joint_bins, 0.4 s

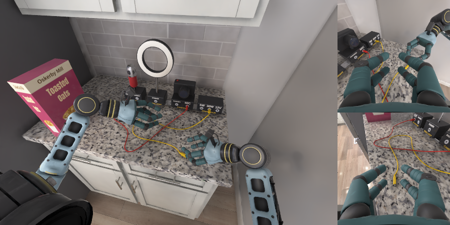R joints 14 -3 -24 105 50 -81 41, 438 97 80, 10 84 -53, 99 -11 1, 30, tips 19 -23 131, 19 23 132, -19 23 131, -19 -23 131. L joints -9 34 26 129 89 -75 52, 444 240 187, 56 -72 -40, -79 -61 0, 18, tips 18 17 131, 19 -17 131, -19 -17 131, -19 17 131. Torso joints 763. Base. Camera 127 37 553, 66 31 -68, 43 -90 0

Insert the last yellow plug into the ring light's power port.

127 126 125 117 126 136 122 41 128 133 128 128 122 127 128 123 128 128 133 128 128 128 128 128 128 128 128 41 128 128 128 128 128 128 128 128 128 128 128 128 128 128 128 128
